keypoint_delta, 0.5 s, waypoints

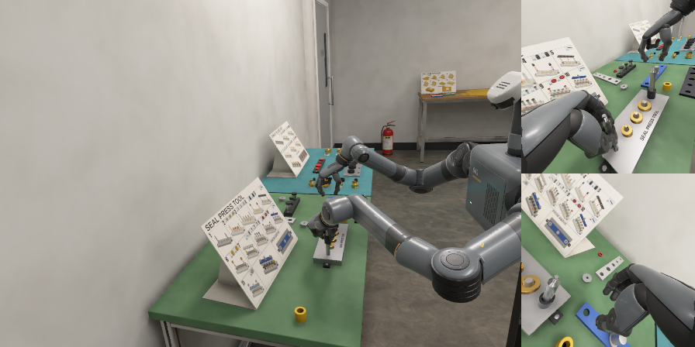R 240 585 1362, 0 100 0, -99 0 15, 37, tips 16 20 124, 26 74 125, 6 73 125, -13 40 66. L 176 618 1060, 28 91 30, 66 4 -75, 15, tips 17 -33 123, 25 -64 124, 6 -64 124, -14 -43 57. Base. Camera 721, -3 33 94, 100 10 0

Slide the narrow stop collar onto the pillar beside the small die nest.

R500500500504500499495500500t500500500i500500500m500500500r500500499 L500545499490499511509500489t504476491i499514495m500512495r500500500 B500500500
